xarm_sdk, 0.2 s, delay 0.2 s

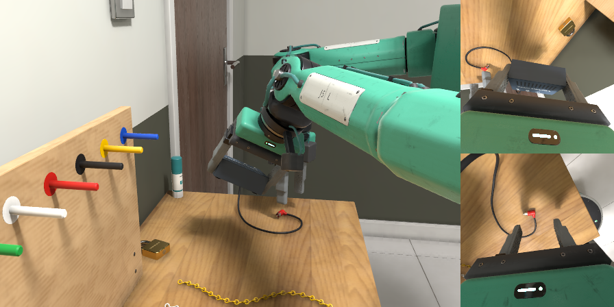R 448 49 53, 0 -1 -100, -46 -89 0, 60. L 534 201 142, 51 -33 -80, 86 26 44, 90. Camera 432 904 406, 16 -94 -30, -99 -16 0
right.set_servo_cartesian([448.0, 48.6, 53.3, 179.8, -0.3, -27.6])
right.set_gripper_position(464)
left.set_servo_cartesian([533.6, 200.6, 141.7, 151.0, 24.5, 93.9])
left.set_gripper_position(693)

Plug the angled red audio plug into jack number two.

right.set_servo_cartesian([447.9, 51.2, 45.9, 179.7, -0.3, -27.1])
right.set_gripper_position(163)
left.set_servo_cartesian([533.5, 200.1, 142.2, 150.9, 24.6, 93.8])
left.set_gripper_position(617)
